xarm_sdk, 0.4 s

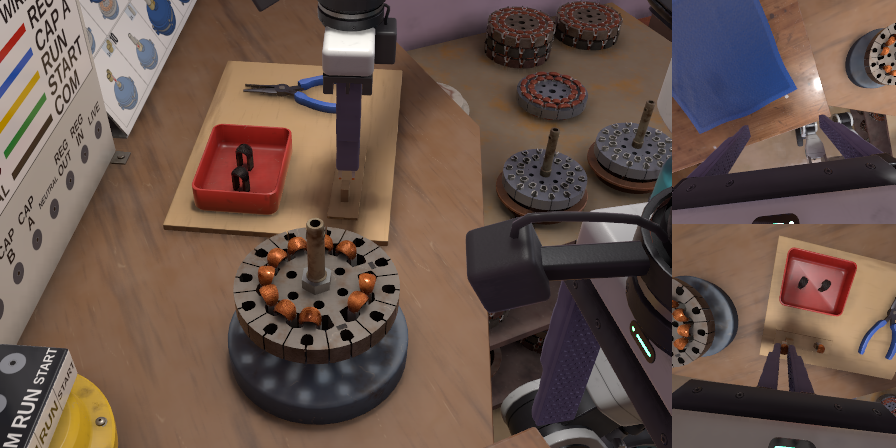R 439 -221 869, 1 0 -100, -24 -97 0, 14. L 405 285 1008, 0 0 -100, 0 -100 0, 128. Camera 584 450 1401, -14 -72 -68, -98 19 0
right.set_servo_cartesian([439.1, -221.1, 869.5, -180.0, -0.3, -14.0])
right.set_gripper_position(91)
left.set_servo_cartesian([405.5, 284.7, 1008.0, -180.0, 0.0, 0.1])
left.set_gripper_position(850)

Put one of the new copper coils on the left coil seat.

right.set_servo_cartesian([445.6, -148.3, 919.8, -180.3, -0.3, -5.9])
right.set_gripper_position(0)
left.set_servo_cartesian([405.4, 285.1, 1007.7, -180.0, 0.0, 0.1])
